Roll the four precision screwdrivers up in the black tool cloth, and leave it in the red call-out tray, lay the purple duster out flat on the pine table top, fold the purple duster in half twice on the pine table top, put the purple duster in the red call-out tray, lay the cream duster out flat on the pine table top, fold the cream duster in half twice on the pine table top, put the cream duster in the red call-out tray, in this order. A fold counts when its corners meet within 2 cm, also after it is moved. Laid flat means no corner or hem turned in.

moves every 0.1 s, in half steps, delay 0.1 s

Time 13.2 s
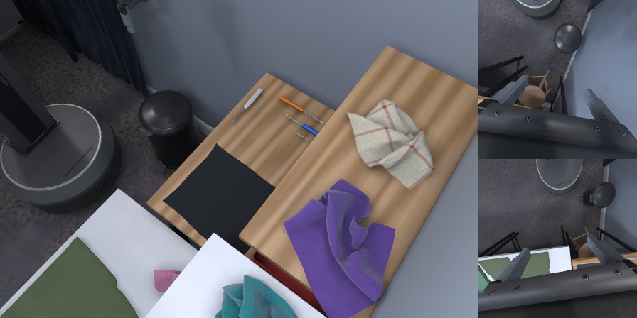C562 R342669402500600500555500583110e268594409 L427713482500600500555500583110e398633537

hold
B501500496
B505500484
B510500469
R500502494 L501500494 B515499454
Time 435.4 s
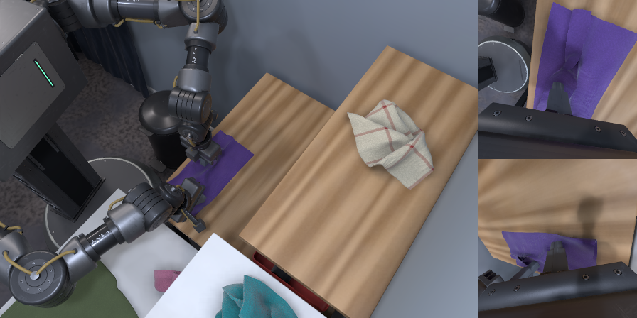C562 R469765359531587539446550432000e403696290 L469765387500600500579500438000e477671441

hold
hold
hold
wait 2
L504500507
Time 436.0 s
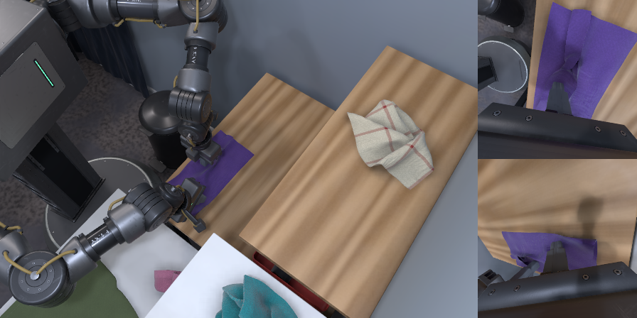C562 R469765359531587539446550432000e403696290 L469765387500600500579500438000e477670441

L509500515
L514500518
L514500518
L514500518
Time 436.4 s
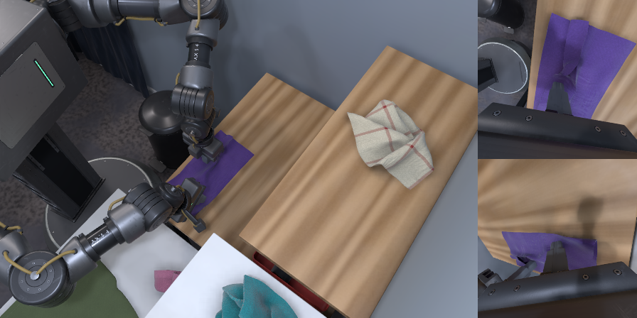C562 R469765359531587539446550432000e403696290 L472765390500600500579500438000e478670445

L512500517
L512500517
L512500517
L514500518
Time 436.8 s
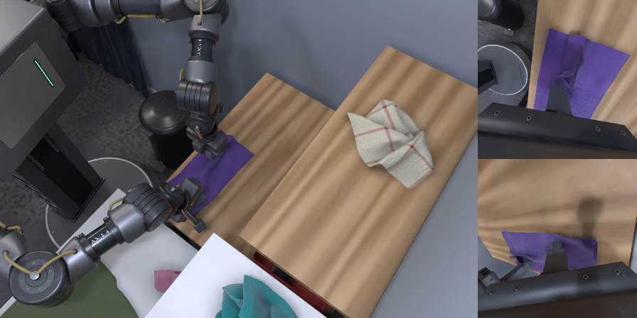C562 R469765359531587539446550432000e403696290 L474765394500600500579500438000e479670448

L514500520
L514500520
L512500517
L512500517
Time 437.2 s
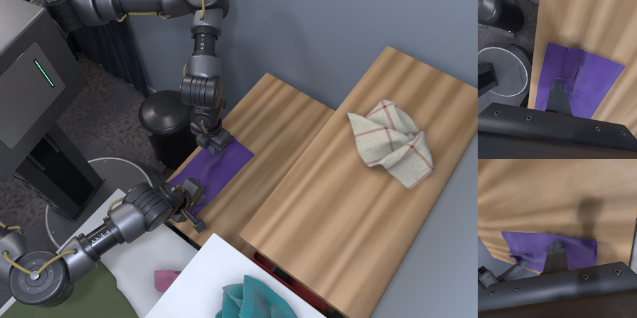C562 R469765359531587539446550432000e403696290 L476765397500600500579500438000e479670451

L513500516
L508500510
hold
hold
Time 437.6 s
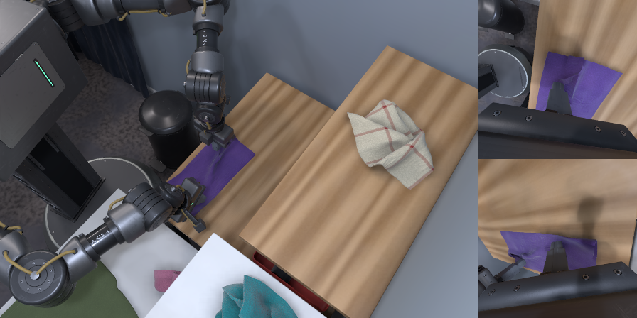C562 R469765359531587539446550432000e403696290 L478765400500600500579500438000e479670455

hold
L505500503
L513502507
L514502510498498500500
L514502510
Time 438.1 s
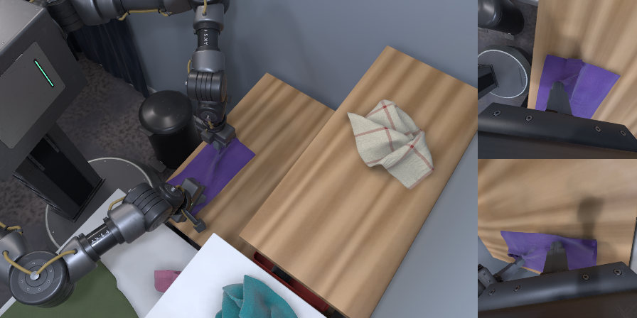C562 R469765359531586539446550432000e403696290 L480765401500600500579500439000e479670456

L514500510
L514502510
L514502510
L511502513
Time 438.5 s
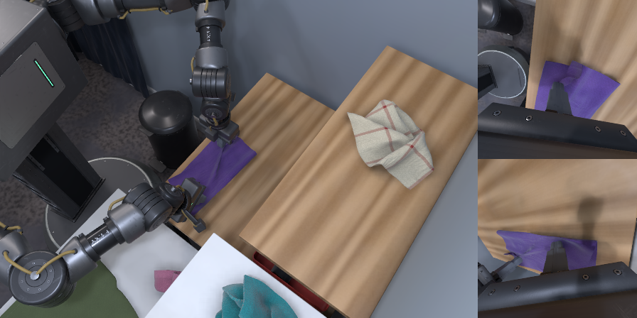C562 R469765359531586539446550432000e403696290 L482766403500600499579500439000e479671458

L511500515
L511500515
L511500515
L509500515
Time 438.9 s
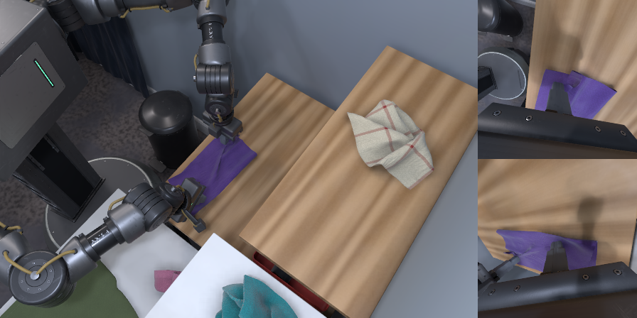C562 R469765359531586539446550432000e403696290 L485766406500600499579500439000e479671461

Le499492504
hold
hold
hold
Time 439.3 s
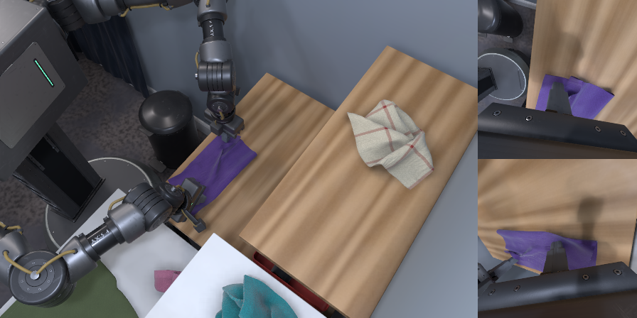C562 R469765359531586539446550432000e403696290 L485765407500600499579500439000e479670462

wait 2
L500488500
L500474500
L499466498502502500500
L498470491
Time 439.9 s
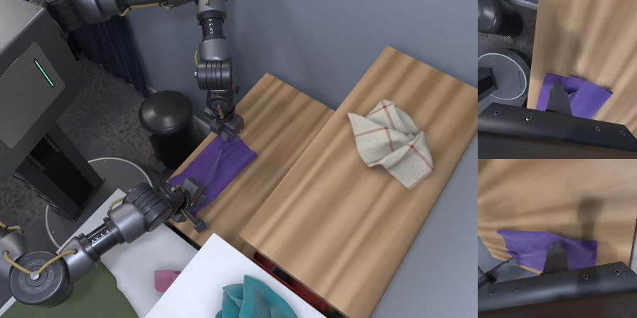C562 R469765359531587539446550432000e403696290 L485763407500600499579500439000e479668462

L499480481
R500504500500498500500 L500488469
L498494458
L497496454
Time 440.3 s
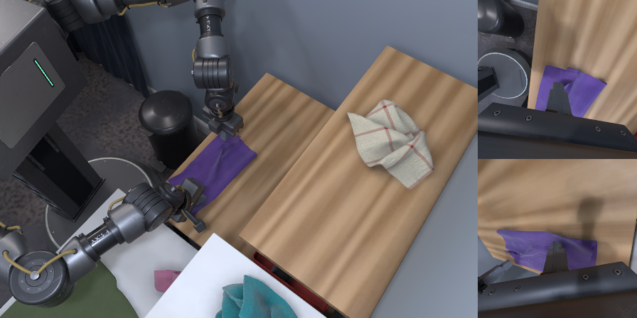C562 R469765359531586540447550432000e403696290 L485758403500600500579500438000e479665457

L497498454
L499500456
L499500471
hold
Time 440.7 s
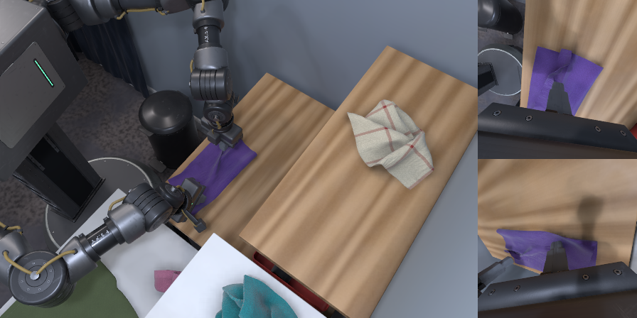C562 R469765359531586540447550432000e403696290 L484758394500600500579500438000e478666449

hold
hold
hold
L502502507500516500510
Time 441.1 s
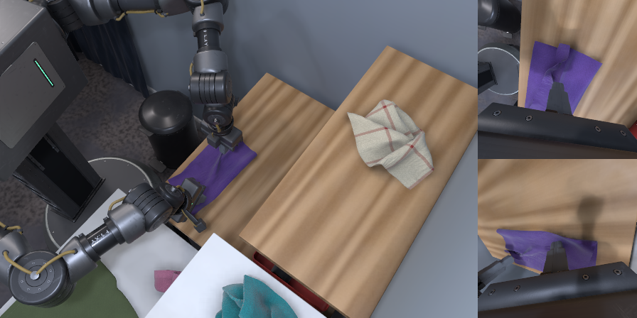C562 R469765359531586540447550432000e403696290 L484758393500600500579500438000e478666449

L505502514500532500500
L506502518500540500500
L504502516500542500504e499488512
L504502516500542500500e499488512
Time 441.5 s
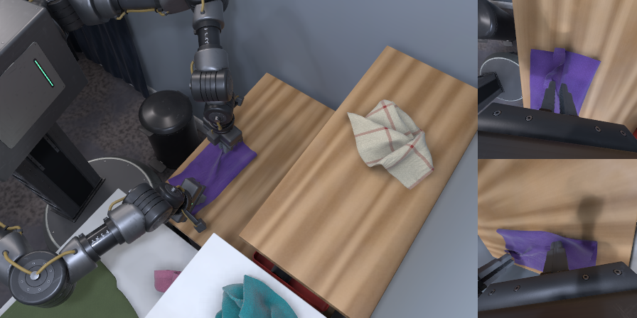C562 R469765359531586540447550432000e403696290 L485758395500600500567500425010e478665451

L504502516500540500505e499490512
L504502516500540500500
L504502516500542500504
L504502516498542500500
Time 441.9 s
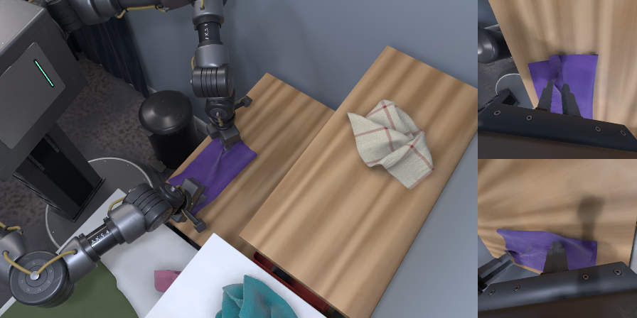C562 R469765359531586540447550432000e403696290 L486759399500600500539500408022e478663454

L505506514500538500500
L504510509500524500500
L503514505
L501518502
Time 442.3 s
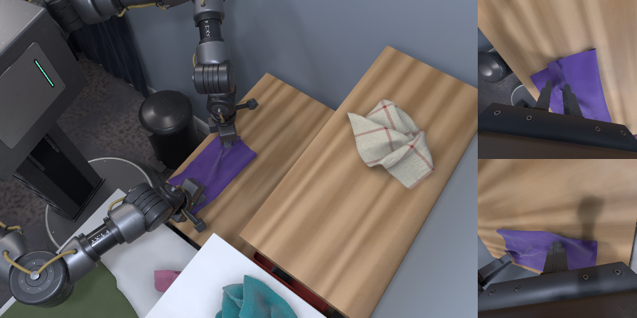C562 R469765359531586540447550432000e403696290 L486760401500600500517500402022e478663455

L501518502
L501518502
L501518502
L502512500
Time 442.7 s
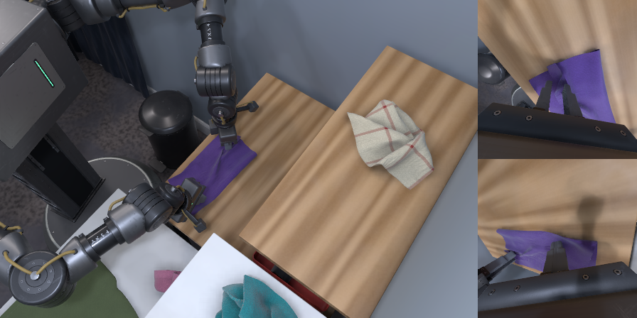C562 R469765359531586540447550432000e403696290 L486764402500600500517500402022e479666455

hold
hold
hold
L500502500500500500496
hold
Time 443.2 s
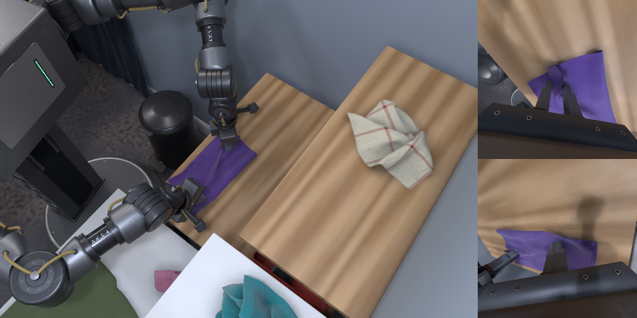C562 R469765359531586540447550432000e403696290 L487765402500600500518500402022e479666455

L500500500500500500496
L500500500500500500496
hold
L500500500500500500496
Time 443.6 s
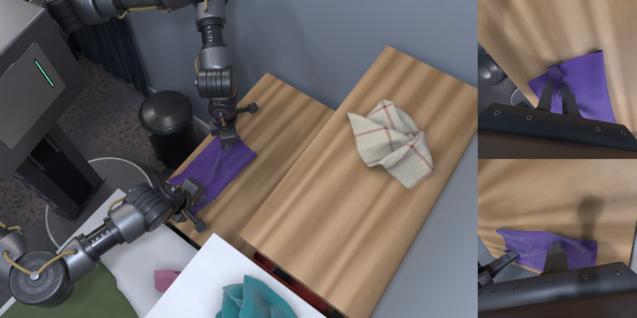C562 R469765359531586540447550432000e403696290 L487765402500600500518500402014e479666455

L500500500500500500496
hold
L502500500500500500497
hold
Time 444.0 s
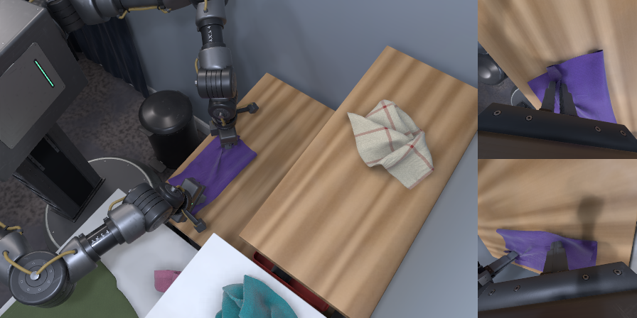C562 R469765359531586540447550432000e403696290 L487765402500600500518500402007e479666455

L500500500500500500497
hold
hold
hold
L502500500500500500497
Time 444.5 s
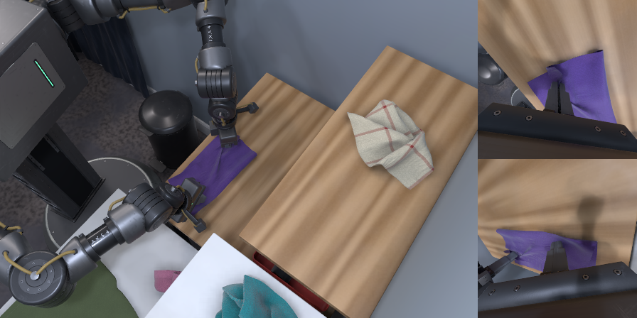C562 R469765359531586540447550432000e403696290 L487765402500600500518500402002e479666455

hold
hold
L500500500500500500505
hold
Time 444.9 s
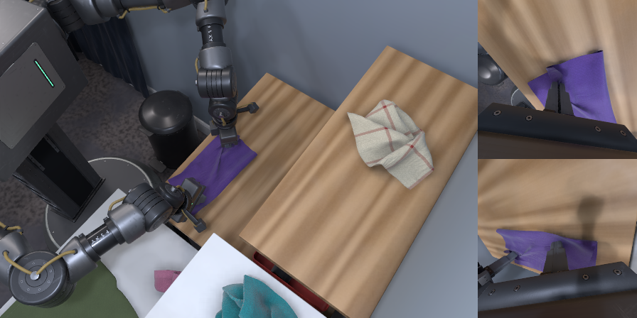C562 R469765359531586540447550432000e403696290 L487765402500600500517500402002e479666456

hold
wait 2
L498498500495490495500
L494494500490478491500
L493490502486474488500
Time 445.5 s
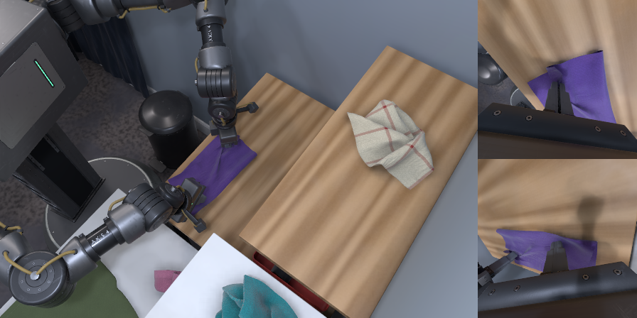C562 R469765359531586540447550432000e403696290 L486764402503600498522497402002e479666458

L493490502486474488500
L493492502486474488500e499496529
L494492500485474488500e498494531
L494490500485474488500
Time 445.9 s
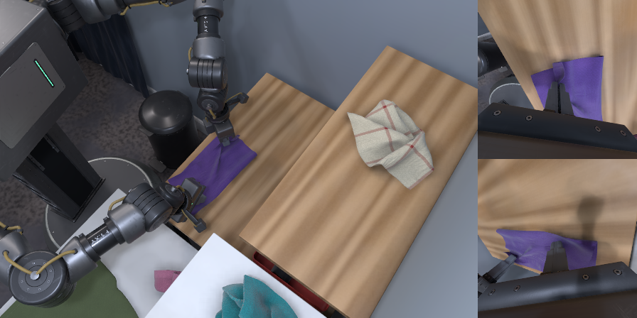C562 R469765359531586540447550432000e403696290 L485762403512599489539485409002e479666465

L493492502484474490500
L491494502482474489500
L491498502479476486500
L491498502475478485500
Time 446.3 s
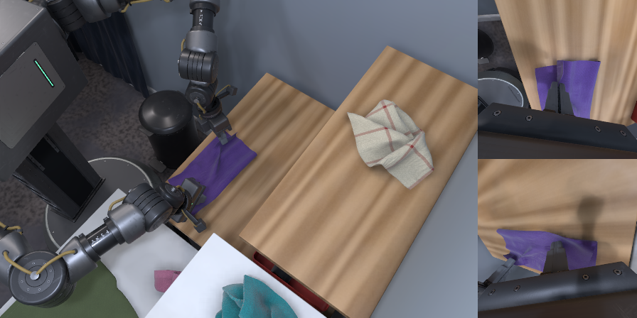C562 R469765359531586540447550432000e403696290 L483761403523595481553471420002e478667470

L491498504473478485500
L491498504473478485500
L491498502475478485500
L491498502475478485500
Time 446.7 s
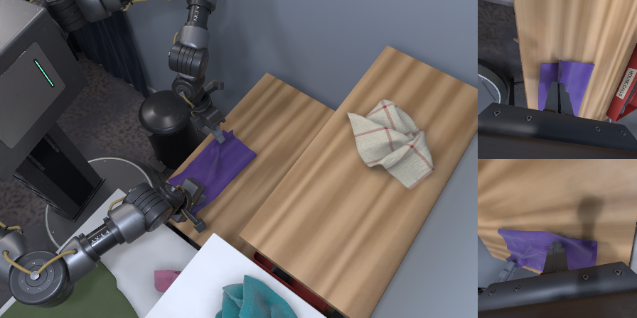C562 R469765359531586540447550432000e403696290 L481760404537587468560451437002e478672477

L493498502475480485500
L496500501484488490500
hold
hold
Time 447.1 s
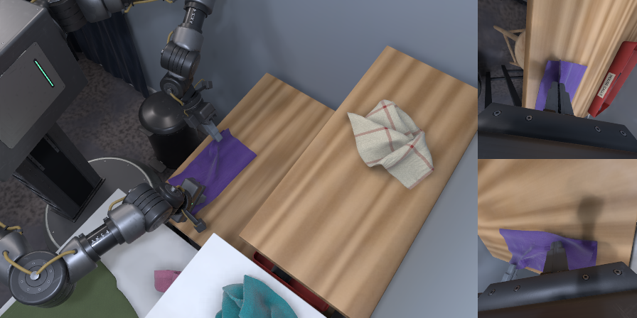C562 R469765359531586540447550432000e403696290 L480760404548579462562439451002e478676479

hold
L500500500
hold
R498502500
R498494500 L498502500499498498500
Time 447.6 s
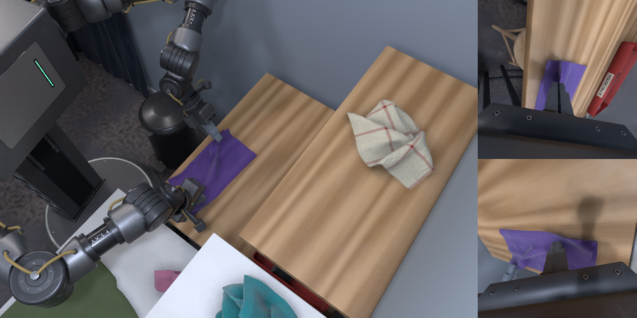C562 R469765359531586540447550432000e403696290 L480760404548579462562439451002e478676478

R498484501 L496506501497498497500
R495476505 L494508500497500497500
R489476510500502500500 L494506500497500495500
R479484519 L494506500497500495500
